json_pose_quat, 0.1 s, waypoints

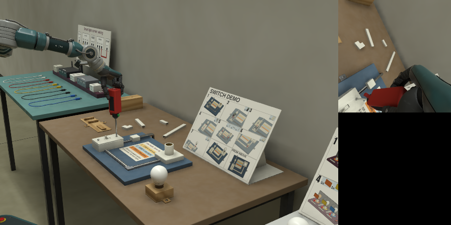R 200 -677 228, -11 -30 -95, 98 -20 -5, 36, tips 19 16 124, 20 66 126, 5 68 125, -10 43 56, -22 42 50. Base. Camera -1172 -1685 688, 84 45 -31, 47 -88 -1
{"arm": {"position": [0.200, -0.677, 0.228], "rotation": [0.081, 0.762, 0.628, -0.139], "gripper": 0.036, "thumb": [0.019, 0.016, 0.124], "index": [0.020, 0.066, 0.126], "middle": [0.005, 0.068, 0.125], "ring": [-0.010, 0.043, 0.056], "little": [-0.022, 0.042, 0.050]}, "base": [0.000, 0.000, 0.000]}

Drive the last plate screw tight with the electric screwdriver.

{"arm": {"position": [0.190, -0.669, 0.259], "rotation": [0.090, 0.740, 0.653, -0.132], "gripper": 0.020, "thumb": [0.021, 0.066, 0.104], "index": [0.020, 0.039, 0.115], "middle": [0.005, 0.045, 0.115]}, "base": [0.000, 0.000, 0.001]}
